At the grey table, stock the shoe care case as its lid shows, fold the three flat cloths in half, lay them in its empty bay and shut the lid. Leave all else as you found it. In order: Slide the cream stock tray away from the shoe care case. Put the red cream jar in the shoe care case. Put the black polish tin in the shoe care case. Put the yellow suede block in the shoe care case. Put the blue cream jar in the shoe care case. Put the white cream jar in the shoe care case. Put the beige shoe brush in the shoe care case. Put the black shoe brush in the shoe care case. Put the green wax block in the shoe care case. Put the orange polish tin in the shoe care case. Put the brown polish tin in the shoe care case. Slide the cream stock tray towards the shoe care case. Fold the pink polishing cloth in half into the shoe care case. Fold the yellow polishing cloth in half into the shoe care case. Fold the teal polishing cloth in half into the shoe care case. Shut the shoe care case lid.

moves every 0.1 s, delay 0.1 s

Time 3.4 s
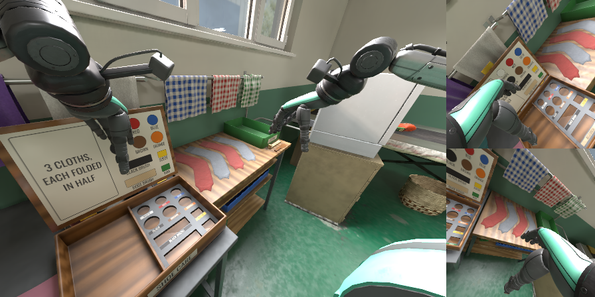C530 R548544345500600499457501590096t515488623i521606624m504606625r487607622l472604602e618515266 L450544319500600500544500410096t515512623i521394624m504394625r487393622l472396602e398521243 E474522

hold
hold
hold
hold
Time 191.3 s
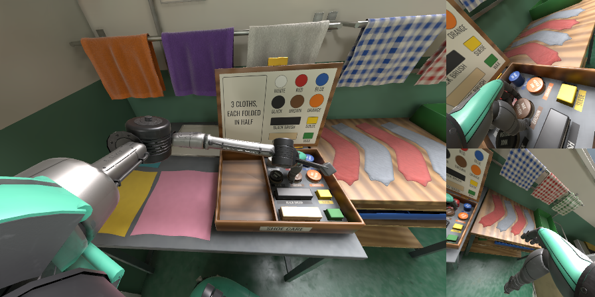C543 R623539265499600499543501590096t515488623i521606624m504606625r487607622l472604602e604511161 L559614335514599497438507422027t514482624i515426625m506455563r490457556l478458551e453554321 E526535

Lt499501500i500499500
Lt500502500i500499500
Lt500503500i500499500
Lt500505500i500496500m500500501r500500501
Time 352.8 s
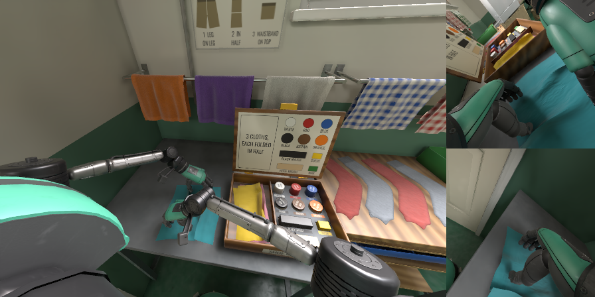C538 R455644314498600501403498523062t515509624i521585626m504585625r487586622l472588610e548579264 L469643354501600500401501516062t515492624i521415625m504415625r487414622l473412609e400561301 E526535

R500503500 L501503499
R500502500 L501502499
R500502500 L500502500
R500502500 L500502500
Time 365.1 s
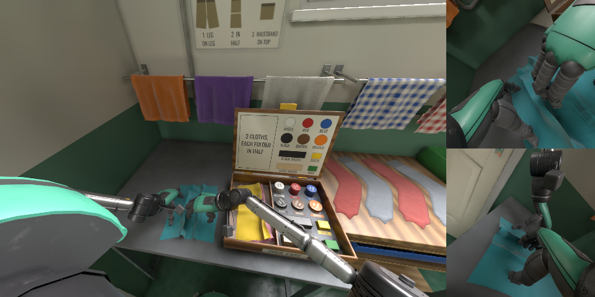C538 R473643322475597505405474519062t515508624i521585626m504585625r487586622l472588610e563587257 L446645335501600503487504401096t518516621i521396625m506392625r487393621l473398604e384539286 E526535

L486504502t497499500m496501501
L486504502499498500500t497499500
L486504502499497500500t497499500
Rt500503500 L485504502m496503501
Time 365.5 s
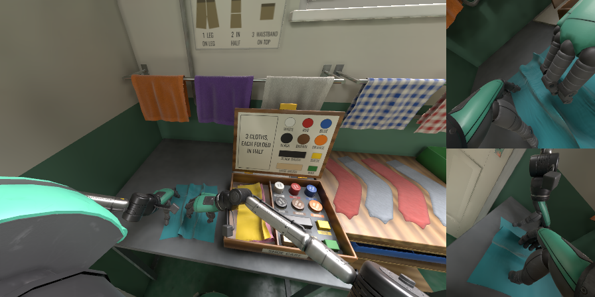C538 R473643322475597505405474519062t515508625i521585626m504585625r487586622l472588610e563587257 L442645336501600504488504401096t516516620i521396625m506391625r487393621l473398604e384538285 E526535

L485504502499498501500m496503501
L486504501499498501500m495504501
L488505501
Rt500503499 L491505501498498501500
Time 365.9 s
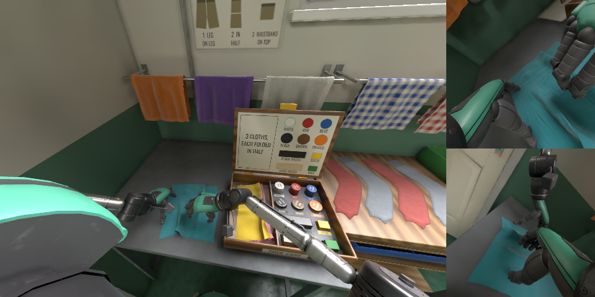C538 R473643322475597505405474519062t515508625i521585626m504585625r487586622l472588610e563587257 L437645337501600504490504401096t515516620i521396625m505392625r487393621l473398603e383536283 E526535

L493504500m496504501
hold
L495505500m496505501
Rt499503500
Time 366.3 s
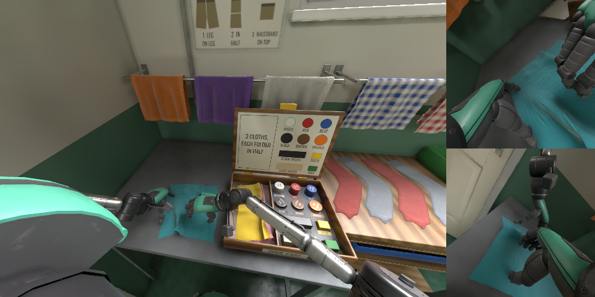C538 R473644322475597505405474519062t515508624i521585626m504585625r487586622l472588610e563587257 L436645337501600504491504401096t515516620i521396625m504392625r487393621l472398603e383536283 E526535

L495505499
hold
Rt500503501 Lm496505501
hold
L498500501500500500500
L497499500499499500500
L497497498m498504501
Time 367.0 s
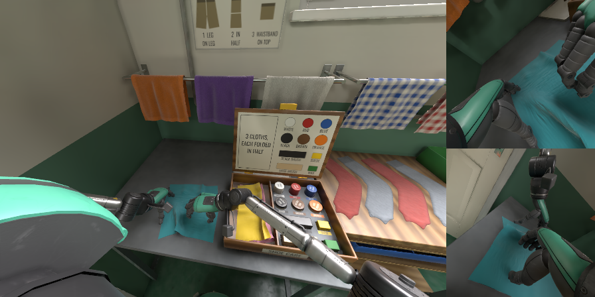C538 R473643322475597505405474519063t515508625i521585626m504585625r487586622l472588610e563587257 L436645337501600505490505401096t514516620i521396625m501396626r487393621l472397603e383535283 E526535

L501493496500499500500t500498502m501500500
Rt499504500 L506491492503499500500t501497503m501498500
L510492487505500500500m502497499
Rt499504500 L511496484505500500500m503497500
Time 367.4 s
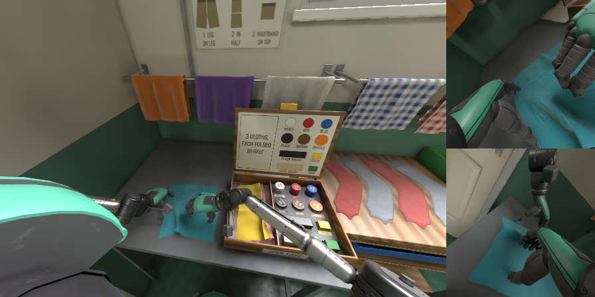C538 R473643322475597505405474519063t515508625i521585626m504585625r487586622l472588610e563587257 L437642334501600507492507401096t514513623i521396625m502396626r487393621l472397603e383534281 E526535

Rt499504500 L511499486505500499500t501500500
L509501490504500499500m501499500
L506502494
L503502496501500500500
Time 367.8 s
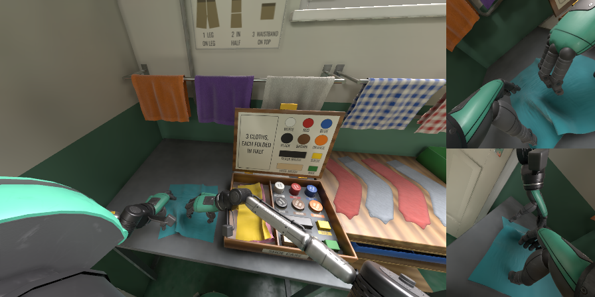C538 R473643322475597505405474519063t515508624i521585626m504585625r487586622l472588610e563587257 L442641329502599514492514401096t515512623i521396625m504394626r487393621l472397603e383535282 E526535

hold
hold
Rt499505500
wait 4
L499501501
Rt498505500
hold
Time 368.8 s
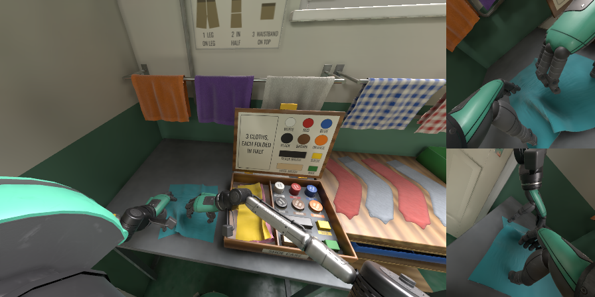C538 R473643322475597505405474519062t515508624i521585626m504585625r487586622l472588610e563587257 L442642328502599514492514401096t515513623i521396625m504394625r487393621l472397603e383536283 E526535

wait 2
L500501501
L500502501
hold
L499502501
hold
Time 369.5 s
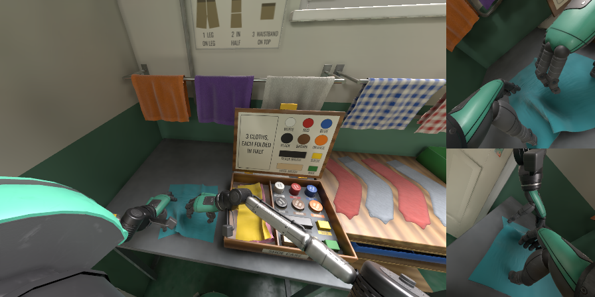C538 R473643322475597505405475519062t515508624i521585626m504585625r487586622l472588610e564587257 L442642329502599514492514401096t515513623i521396625m504394625r487393621l472397603e383536283 E526535

L500502500
L500502500
L500502501
L500502501
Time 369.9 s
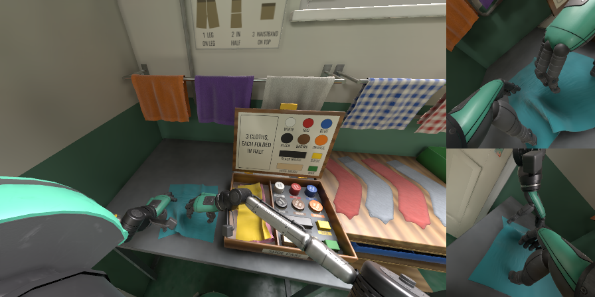C538 R473643322475597505405475519062t515508624i521585626m504585625r487586622l472588610e564587257 L442643329502599514492514401096t515512623i521396625m504394625r487393621l472397603e383537283 E526535

hold
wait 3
Rt499505499
L499502500t501499501
hold
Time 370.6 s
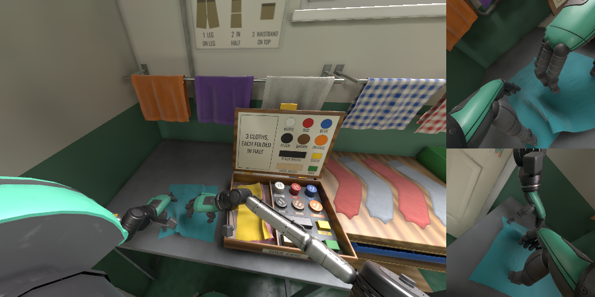C538 R474644322475597505405475519062t515508624i521585626m504585625r487586622l472588610e563587257 L442643329501599514492514401096t515513623i521396625m504394625r487393621l472397603e383537283 E526535

Rt499505500
hold
Lt501500500
Rt499505501 L498502501
L497503501
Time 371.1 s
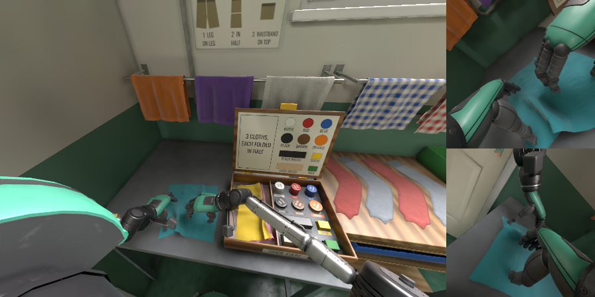C538 R473644322475597505405474519062t515508624i521585626m504585625r487586622l472588610e563587257 L442643329501599514492514401096t515512623i521396625m504394625r487393621l472397603e383537283 E526535

L495503502
L492502502
Rt499504500 L490502502
L489502502
